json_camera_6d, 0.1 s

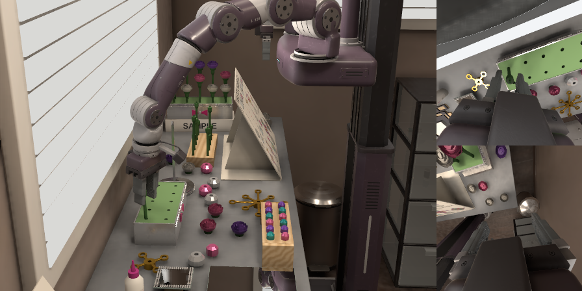R 191 -364 2290, 0 94 35, 6 -35 93, 94. L -179 123 1417, -8 90 43, 55 -32 77, 32. Base. Camera 741, 0 -94 -35
{"right": {"position": [0.191, -0.364, 2.290], "rotation": [-0.998, -0.017, 0.054, 0.056, -0.351, 0.935], "gripper": 0.094}, "left": {"position": [-0.179, 0.123, 1.417], "rotation": [-0.833, -0.297, 0.467, 0.548, -0.318, 0.773], "gripper": 0.032}, "base": [0.000, 0.000, 0.000]}

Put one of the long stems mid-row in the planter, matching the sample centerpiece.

{"right": {"position": [0.191, -0.364, 2.290], "rotation": [-0.998, -0.018, 0.054, 0.057, -0.350, 0.935], "gripper": 0.094}, "left": {"position": [-0.179, 0.121, 1.416], "rotation": [-0.833, -0.297, 0.467, 0.548, -0.318, 0.774], "gripper": 0.032}, "base": [0.000, 0.000, 0.000]}
